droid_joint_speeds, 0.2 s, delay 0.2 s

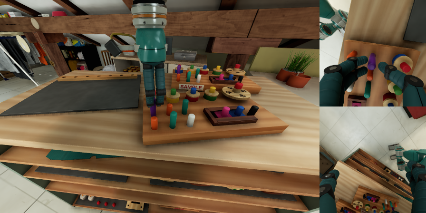R joints 94 89 -50 117 116 -106 -112, 360 -295 335, 0 0 -100, -98 21 0, 126, tips 0 -75 146, 12 74 147, -12 74 147. L joints 58 77 -52 134 -98 86 126, 325 249 89, -2 -2 -100, 55 84 -2, 19, tips 0 19 145, 12 -17 146, -12 -17 146. Torso joints 471. Base. Head 46 36. Camera 169 63 237, 56 58 -59, 72 -70 0

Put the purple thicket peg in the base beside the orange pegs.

[0.00, 0.00, 0.00, 0.00, 0.00, 0.00, 0.00, 0.00, 0.000, 0.000, 0.000, 0.000, 0.000, 0.000, 0.000, 0.000, 0.000, 0.07, 0.04, 0.06, 0.03, 0.12, 0.06, 0.02, 0.83, 0.000, 0.000, 0.000, 0.000, 0.000, 0.000, 0.000, 0.000, 0.000, 0.000, 0.000, 0.000, 0.00, 0.00, 0.00]
